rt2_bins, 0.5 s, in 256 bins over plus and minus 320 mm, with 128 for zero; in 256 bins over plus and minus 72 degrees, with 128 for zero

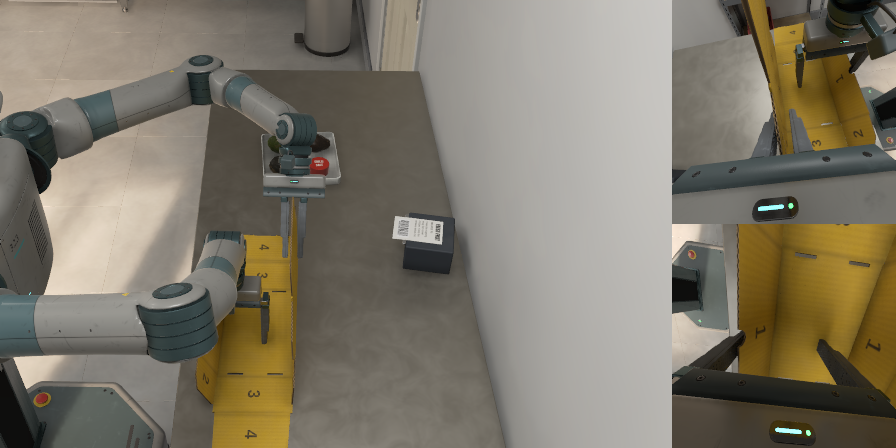R 503 -29 15, -1 0 -100, 100 -1 -1, 127. L 628 107 133, -1 -60 -80, -100 1 0, 20. Base. Camera 658 -1040 1316, 4 72 -69, 100 -1 4

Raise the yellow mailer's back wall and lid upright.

0 128 128 128 128 128 128 0 129 128 114 108 128 128 216 128 128 128
